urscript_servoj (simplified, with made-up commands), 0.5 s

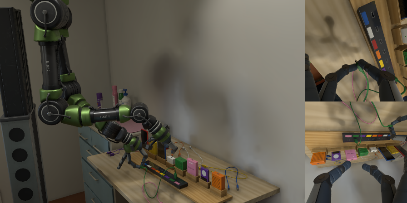R joints 13 -11 102 -2 -49 -119, 512 -244 217, 40 46 -79, -54 82 20, 66, tips 0 -21 145, 12 104 128, -12 21 147. L joints -52 -1 69 121 42 76, 409 -52 76, 24 4 -97, 95 -20 23, 49, tips 0 13 144, 12 -103 128, -12 -3 142. Torso joints 830. Base. Camera 161 -1550 748, 21 95 -23, 97 -23 -5
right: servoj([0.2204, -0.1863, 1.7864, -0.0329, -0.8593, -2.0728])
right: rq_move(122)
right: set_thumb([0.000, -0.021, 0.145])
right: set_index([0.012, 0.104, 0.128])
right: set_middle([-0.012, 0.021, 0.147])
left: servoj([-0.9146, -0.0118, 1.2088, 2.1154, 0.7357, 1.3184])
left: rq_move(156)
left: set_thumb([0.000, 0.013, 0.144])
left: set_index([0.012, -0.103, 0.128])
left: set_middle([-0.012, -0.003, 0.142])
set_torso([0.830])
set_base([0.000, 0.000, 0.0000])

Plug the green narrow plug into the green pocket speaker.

right: servoj([0.1591, -0.1142, 1.8180, 0.1593, -1.1201, -2.4572])
right: rq_move(121)
right: set_middle([-0.012, 0.022, 0.147])
left: servoj([-0.7734, -0.0591, 1.3238, 1.5762, 0.4052, 2.2616])
left: rq_move(185)
left: set_thumb([0.000, 0.001, 0.139])
left: set_index([0.012, -0.104, 0.128])
left: set_middle([-0.012, 0.012, 0.133])
set_base([0.000, 0.000, 0.0003])
